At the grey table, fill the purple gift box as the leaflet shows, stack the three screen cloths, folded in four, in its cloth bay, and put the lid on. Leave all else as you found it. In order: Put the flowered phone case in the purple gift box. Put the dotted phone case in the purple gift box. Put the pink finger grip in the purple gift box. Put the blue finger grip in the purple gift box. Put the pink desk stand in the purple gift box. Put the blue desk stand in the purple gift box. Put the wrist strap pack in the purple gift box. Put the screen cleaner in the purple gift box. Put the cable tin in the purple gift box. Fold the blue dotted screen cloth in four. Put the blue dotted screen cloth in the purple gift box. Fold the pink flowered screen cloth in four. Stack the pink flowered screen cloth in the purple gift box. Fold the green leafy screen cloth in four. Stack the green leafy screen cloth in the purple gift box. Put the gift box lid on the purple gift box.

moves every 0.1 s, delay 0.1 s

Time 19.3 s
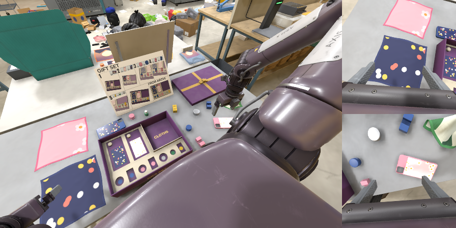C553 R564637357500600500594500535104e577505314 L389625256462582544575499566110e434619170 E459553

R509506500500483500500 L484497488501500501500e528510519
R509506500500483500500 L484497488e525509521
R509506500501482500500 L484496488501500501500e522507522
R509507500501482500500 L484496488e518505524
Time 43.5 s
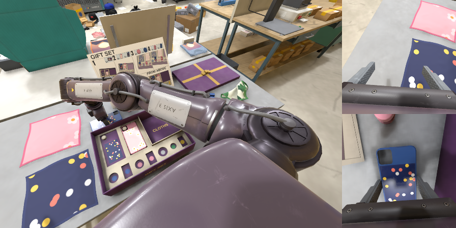C553 R407649350500600500554500416077e471559311 L360618235458577548575500566110e447626201 E459553

R504474499e500479500 L502475499e496480498
R504475499e500479500 L502475500e496480498
R503477499e500481499 L501477500e496480499
R503479499e499483498 L501480500e498480501
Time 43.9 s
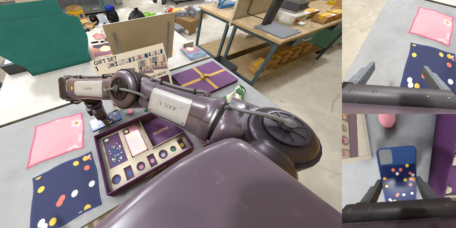C553 R407648350500600500554500416077e472559312 L360616235458577548575500566110e445627201 E459553

R503480499e499483498 L501480500e499480502
R503481498e499483498 L502480500e500480502
R503479499e499483498 L502480500e499480502
R503480499e499484498 L502481500e500480503
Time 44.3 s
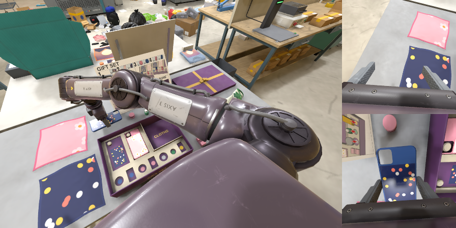C553 R407648350500600500554500416077e472559312 L360617234458577548575500566110e445627200 E459553

R504486499e499488496 L501486499e503480507
R504494498
hold
L502499501
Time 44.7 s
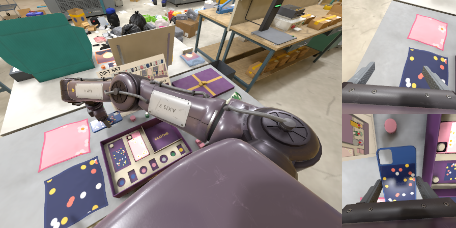C553 R407650350500600500554500416077e471559311 L359619234458577548575500566110e447626202 E459553

hold
hold
R506499496500496500500
R508498492500492500500
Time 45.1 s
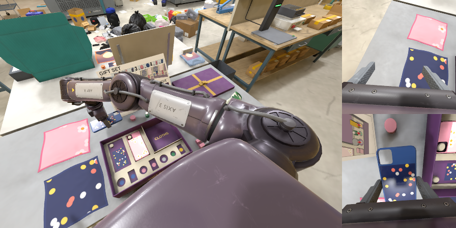C553 R407649350500600500554500416077e472559311 L360618234458577548575500566110e447626202 E459553

R509497489500489500500
R509497487500487501500
R510498485500485501500
R510498485499484500500
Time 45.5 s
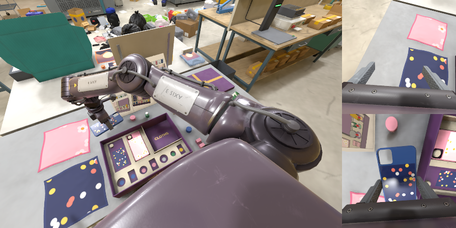C553 R409649346500600501567501425077e476553319 L360618235458577548575500566110e447626202 E459553

R510498484499484500500
R509498484500485500500
R510498485500485500500
R510498486500484500500
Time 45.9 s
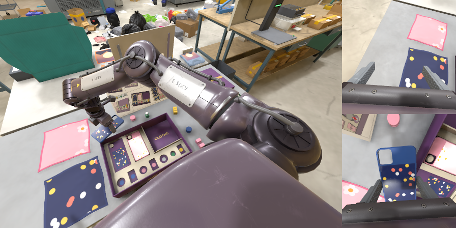C553 R413649338500600500584500446077e481547324 L360618234458577548575500566110e447626202 E459553

R510498485500484500500
R509498486500485500500
R509498485499485500500
R509499485500484500500
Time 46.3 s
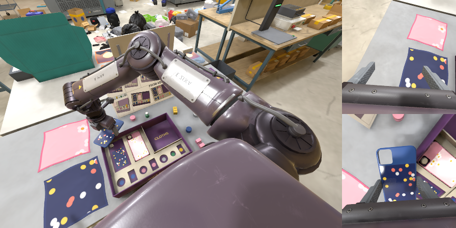C553 R416648332500600500595500468077e483543326 L360618235458577548575500566110e447626202 E459553

R509498486500484500500
R510498485500484500500
R510498485500484500500
R509499486500485500500
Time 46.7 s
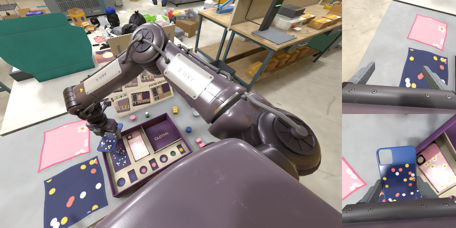C553 R420648325500600500600500493077e485540327 L360618235458577548575500566110e447626202 E459553

R509499486500485500500
R509498485500484500500
R509498485500484500500
R509499486499485500500
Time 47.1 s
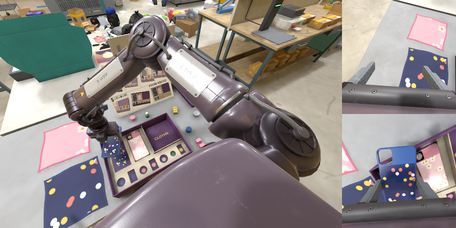C553 R423648319500600500599500517077e486537328 L360618235458577548575500566110e447626202 E459553

R509498486499485500500
R510499486500484500500e502501502
R509503486500485500500
R507508488500487500500
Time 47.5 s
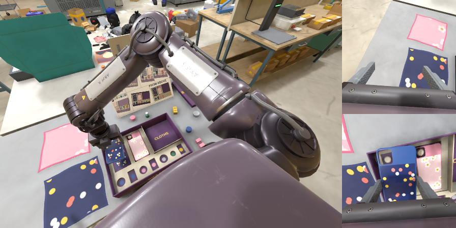C553 R426647313500600500593500537077e487535328 L360618235458577548575500566110e447626202 E459553

R504517493500492500500
R503524497
R502523499e497522502
R501517500500500501500e500520503
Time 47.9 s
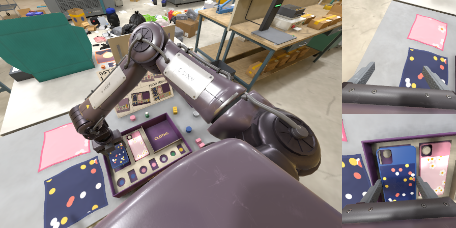C553 R428655310500600500587500549077e485539327 L359618235458577548575500566110e446626202 E459553

R502509500e500513502 Le498501501
hold
hold
hold
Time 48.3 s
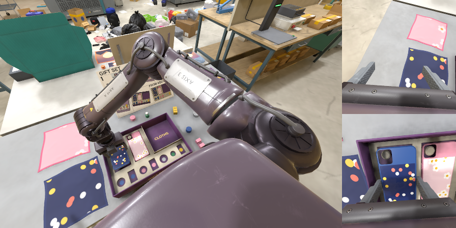C553 R428660310500600500587500549077e485545328 L360618235458577548575500566110e446626202 E459553

hold
L501499500
R500499501
R499499501
hold
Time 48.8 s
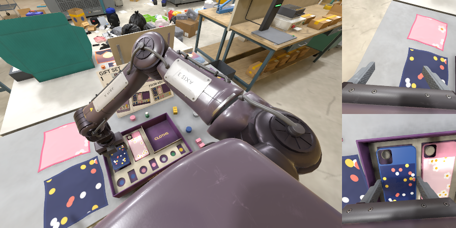C553 R428660310500600500587500549077e485545328 L359618235458577548575500566110e446626202 E459553

hold
hold
R501503499
R500507499
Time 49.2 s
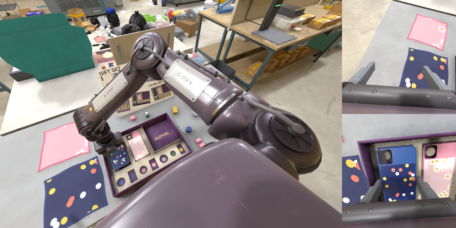C553 R427660310500600500587500549077e485545328 L359618235458577548575500566110e446626202 E459553

R500509499
R501509499
hold
R501501500
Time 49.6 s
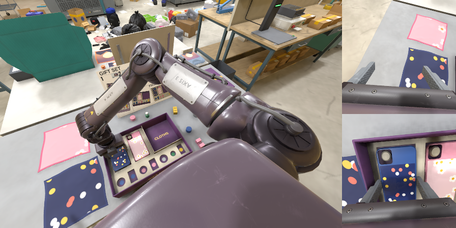C553 R427663310500600500587500549077e484548327 L359618235458577548575500566110e447626202 E459553

hold
R501499500
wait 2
R501500500
R502501500
R502502500
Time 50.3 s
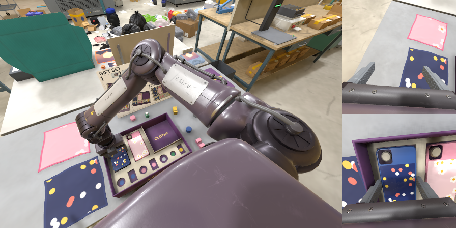C553 R427664310500600500587500549077e484548327 L359618235458577548575500566110e447626202 E459553

R501502500
R501502499
R502502499
R502502499500500500500
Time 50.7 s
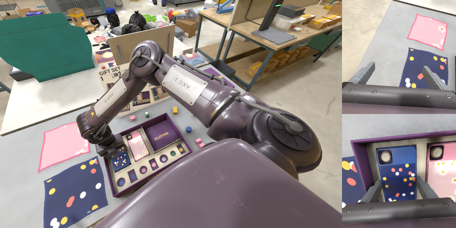C553 R427665310500600500587500549077e483549327 L359618235458577548575500566110e446626202 E459553

R502503500
R501499500
hold
hold
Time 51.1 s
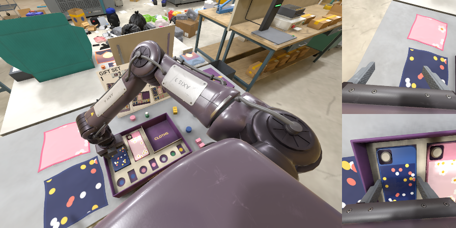C553 R427665310500600500587500549077e483549327 L359618235458577548575500566110e446626202 E459553

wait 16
R502500499500500500510
R502500499500500500507
hold
hold
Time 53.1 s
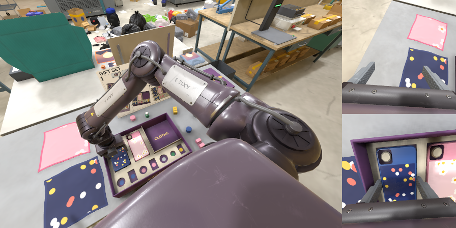C553 R427665310500600500587500549077e483549327 L359618235458577548575500566110e446626202 E459553

hold
hold
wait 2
R502489500
R502478500
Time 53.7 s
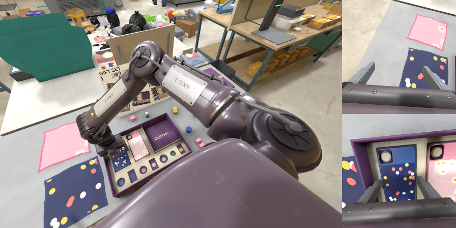C553 R427665310500600500587500549084e483549327 L359618235458577548575500566110e446626202 E459553

R501471502
R502468504500501500497
R503472512500504500500
R504480522500508500500
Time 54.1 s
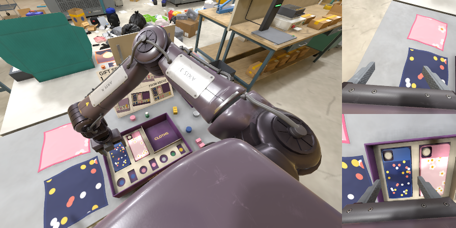C553 R427652311500600500588500548084e486542329 L359618235458577548575500566110e447626202 E459553

R505489532500512500500
R506496538500514500500
R506500541500515500496
R506500542500515500500
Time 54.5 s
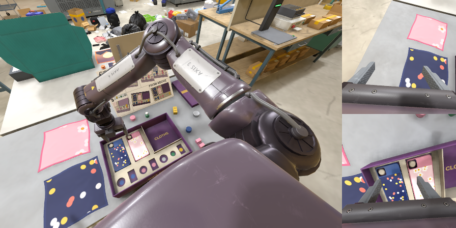C553 R429648324500600500594500533081e492539333 L359618235458577548575500566110e446626202 E459553

R506500542500515500496e507503505
R506500542500515500500e505505504
R505499542501515500496e505513505
R505500541501515500500
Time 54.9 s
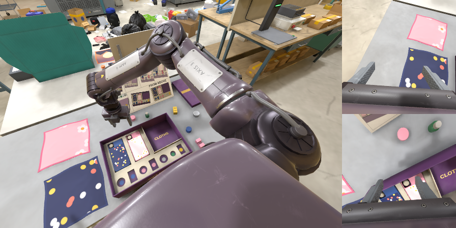C553 R431648343500600500599500510073e496541336 L359618234458577548575500566110e446626202 E459553

R506501542500515500496
R506500541500514501500
R505504536501513501496
R505510530501512500500
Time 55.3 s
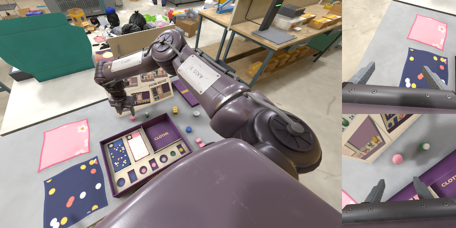C553 R433649363500600500599500485061e497546337 L359618234458577548575500566110e446626202 E459553

R503518518500507500496
R501523507500502500500
R501522502501500500497e490524491
R502517499e493522494
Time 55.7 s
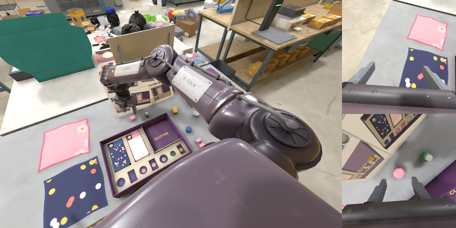C553 R433657370500600500597500476054e492555334 L359618234458577548575500566110e447626202 E459553

R503509498
R502502499
hold
hold
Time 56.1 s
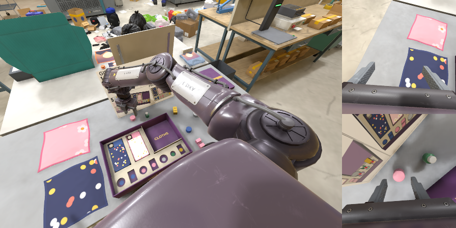C553 R433661371500600500597500476054e492560333 L359618234458577548575500566110e446626202 E459553

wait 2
R502499498
hold
R502499498
hold
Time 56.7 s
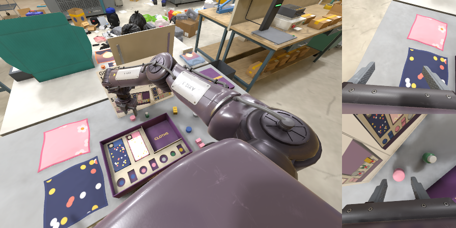C553 R433661370500600501597500476054e492560333 L359618234458577548575500566110e446626202 E459553

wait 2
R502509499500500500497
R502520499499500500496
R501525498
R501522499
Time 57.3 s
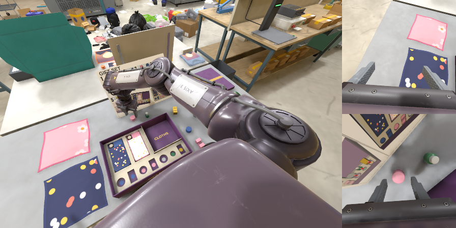C553 R433666370500600500597500476054e490564331 L359618234458577548575500566110e446626202 E459553

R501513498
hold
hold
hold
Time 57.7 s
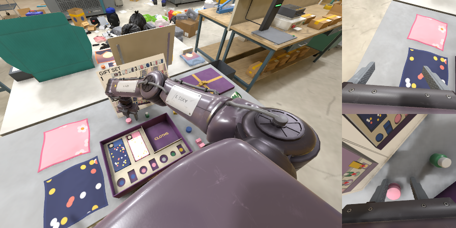C553 R433672370500600499597500476050e487570326 L360618234458577548575500566110e447626202 E459553

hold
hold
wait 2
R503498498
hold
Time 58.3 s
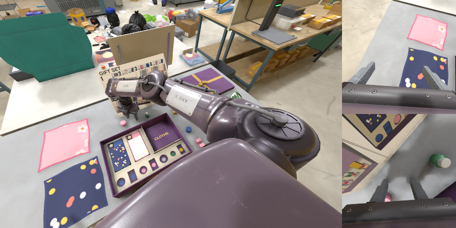C553 R433672370500600500597500476050e487569326 L359618234458577548575500566110e447626202 E459553

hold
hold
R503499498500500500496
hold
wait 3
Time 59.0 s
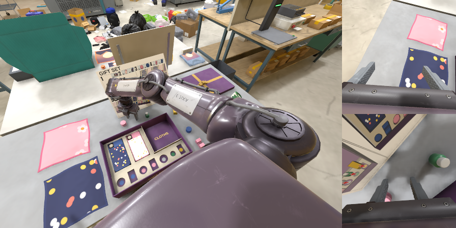C553 R433672370500600500597500476050e487569327 L359618234458577548575500566110e447626202 E459553

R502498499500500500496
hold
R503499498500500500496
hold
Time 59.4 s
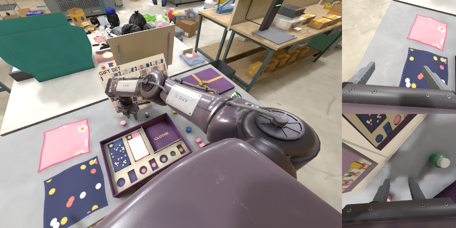C553 R433672370500600499597500476042e486569326 L359618234458577548575500566110e447626202 E459553

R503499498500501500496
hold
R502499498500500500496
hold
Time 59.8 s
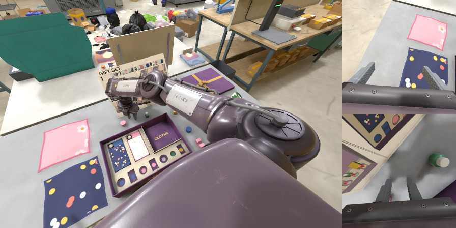C553 R433672370500600499597500475034e487569327 L359618234458577548575500566110e446626202 E459553

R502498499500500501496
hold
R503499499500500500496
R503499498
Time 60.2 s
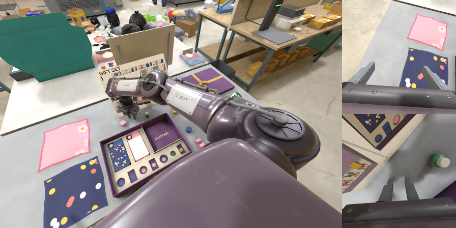C553 R433672370500600499597500476026e487569327 L359618234458577548575500566110e447626202 E459553

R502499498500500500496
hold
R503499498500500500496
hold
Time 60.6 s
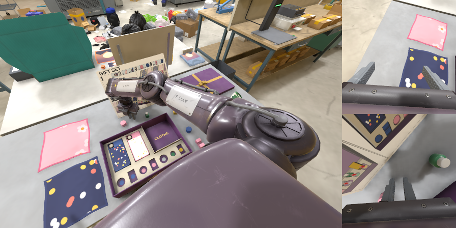C553 R433672370500600499597500476018e486570326 L359618234458577548575500566110e447626202 E459553

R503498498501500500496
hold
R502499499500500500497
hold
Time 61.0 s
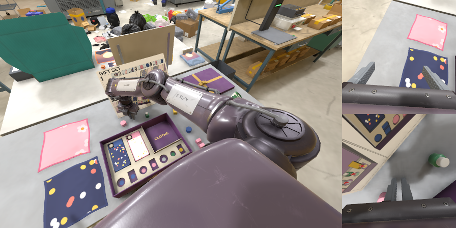C553 R433672370500600500597500476010e487569327 L359618234458577548575500566110e447626202 E459553

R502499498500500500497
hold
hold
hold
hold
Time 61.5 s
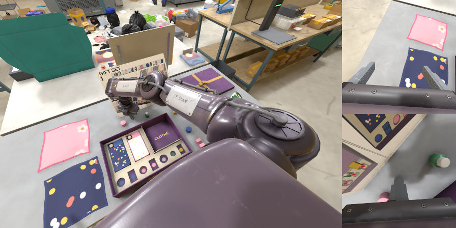C553 R433672370500600500597500476000e486570326 L359618234458577548575500566110e447626202 E459553

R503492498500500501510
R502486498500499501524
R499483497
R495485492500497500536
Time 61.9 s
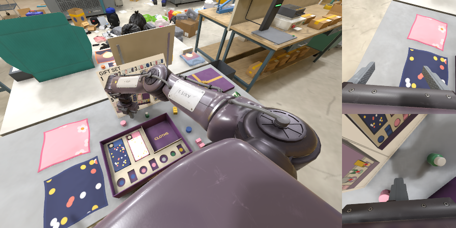C553 R433668370500600500597500476000e489566329 L359618234458577548575500566110e446626202 E459553

R489489488500494500500
R483495484500493500540
R481498482500492500500
R482500483500492500516
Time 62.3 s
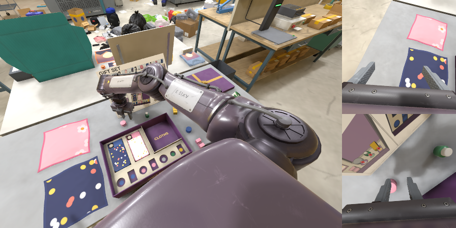C553 R426665365500600500599500485044e486564327 L359618234458577548575500566110e446626202 E459553

R487499487500494501500
R492499491500496501500
R499499496
R502499497
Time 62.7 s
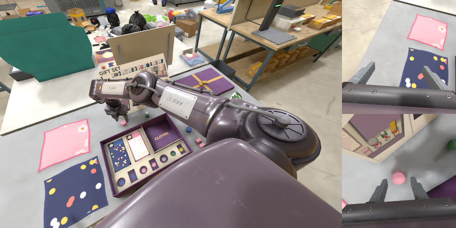C553 R420665360499600500600501493052e480566321 L360618234458577548575500566110e447626202 E459553

hold
hold
R503502499501500500497
R503506499501500500496
R503509498
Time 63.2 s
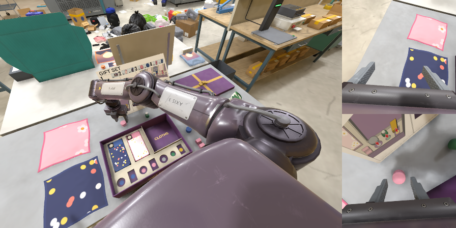C553 R420666360499600500600501493052e480566320 L359618234458577548575500566110e447626202 E459553

R503511498500500500500
R503512498
R502511498500500500496
R502508498e499508494
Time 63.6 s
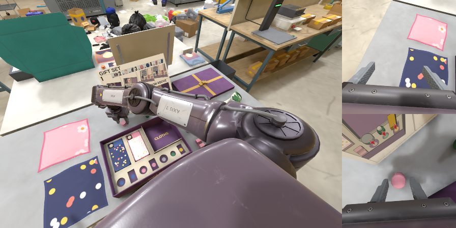C553 R421671360500600500600500493048e478572316 L359618234458577548575500566110e447626202 E459553

R503505497e500502500
Re501501501
hold
hold
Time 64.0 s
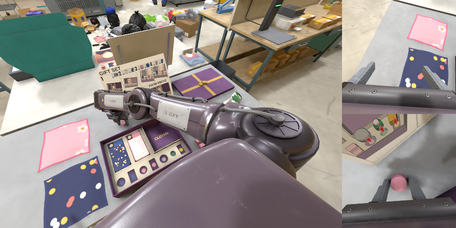C553 R420674360500600500600500493044e478574315 L359618234458577548575500566110e447626202 E459553

hold
hold
R503498499500500500497
hold
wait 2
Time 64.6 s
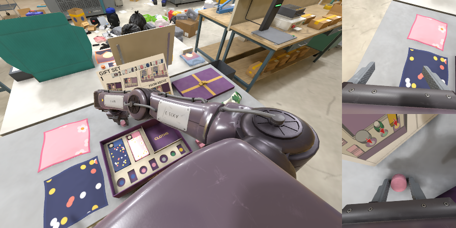C553 R420674360500600500600500493044e477574315 L359618234458577548575500566110e447626202 E459553

R503499498500500500497
hold
R503499499500500500497
R503498499
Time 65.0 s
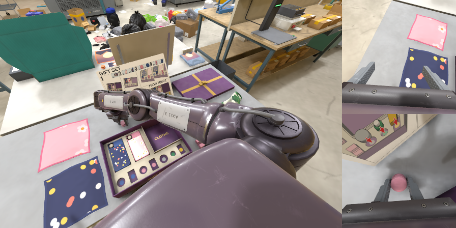C553 R420674360500600500600500493038e477574314 L359618234458577548575500566110e447626202 E459553

R503498498500500500497
hold
hold
hold
R503488499
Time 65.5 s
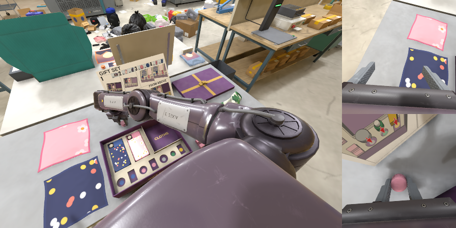C553 R420674360500600500600500493034e477574314 L359618234458577548575500566110e447626202 E459553

R503476500e504477515
R503465500e508467522
R504461497e509466521
R506459495e513468520
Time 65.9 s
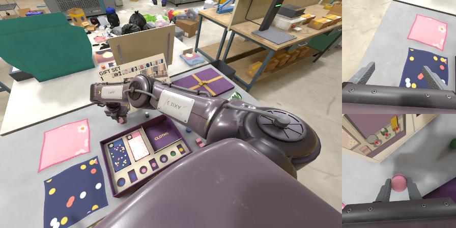C553 R420667360500600500600500493034e480565321 L360618234458577548575500566110e447626202 E459553

R508463490e515470518
R513474481500496500500
R519485471500492500500
R523493464500491500500
